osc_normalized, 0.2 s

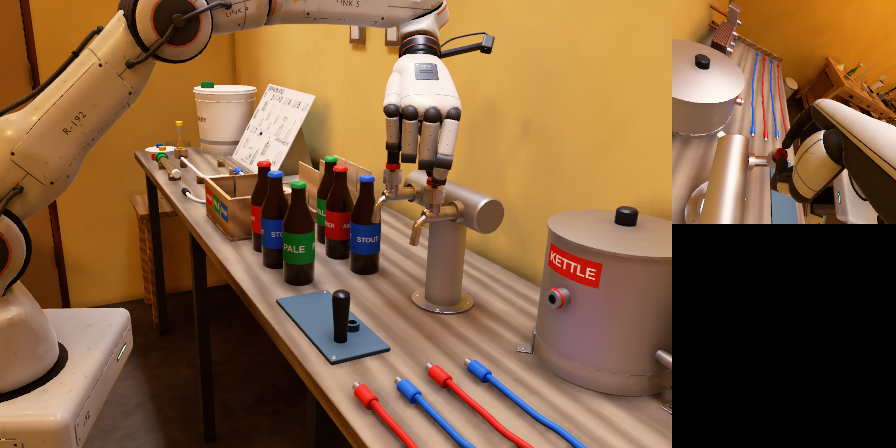R 657 175 241, 0 0 -100, -8 -100 0, 10, tips 24 43 155, 26 84 156, 9 64 89, -15 61 79, -31 59 72. Base. Camera 449 -704 467, 7 95 -31, 100 -6 1

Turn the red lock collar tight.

[0.009, -0.005, -0.004, 0.000, -0.001, 0.334, 0.75, -0.003, -0.020, 0.000, -0.006, 0.038, 0.000, 0.000, -0.006, 0.013, 0.002, -0.009, 0.015, -0.004, -0.006, 0.013, 0.000, 0.000, 0.000]
